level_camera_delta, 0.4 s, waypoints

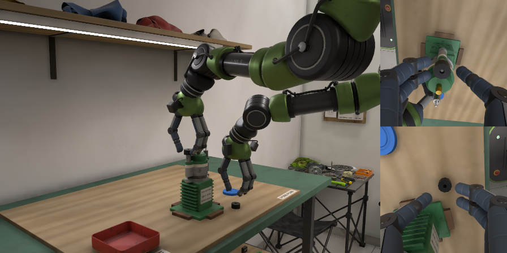R 132 295 940, 0 100 0, 67 0 -74, 33, tips 0 -25 145, 12 24 146, -12 25 147. L -6 169 888, 0 100 0, -80 0 60, 35, tips 0 27 146, 12 -26 147, -12 -26 147. Base. Camera 366, 0 12 99, 100 0 0

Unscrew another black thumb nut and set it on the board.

R500500500500500500501t500500500i500500500m500500500 L500500500500500500475t500488500i500512500m500512500 B500500500
